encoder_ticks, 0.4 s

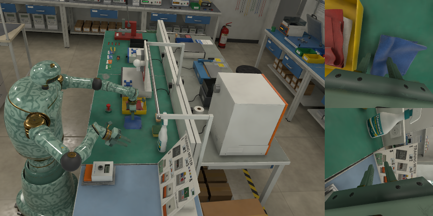R joints 99 53 -98 130 48 -90 27, 576 -200 969, 87 0 -50, 50 -2 87, 30. L joints 79 30 -65 67 104 -111 68, 627 240 830, 3 -4 -100, 0 -100 4, 46. Torso joints 247. Base. Camera 533 -1404 2107, 15 80 -58, 99 -12 9
3174,2650,935,3523,2595,1024,2357,30,2950,2391,1313,2806,3234,781,2820,46,247,0,0,2048

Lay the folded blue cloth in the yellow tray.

3174,2650,935,3523,2595,1024,2357,30,2945,2390,1314,2803,3227,788,2814,46,247,0,0,2048
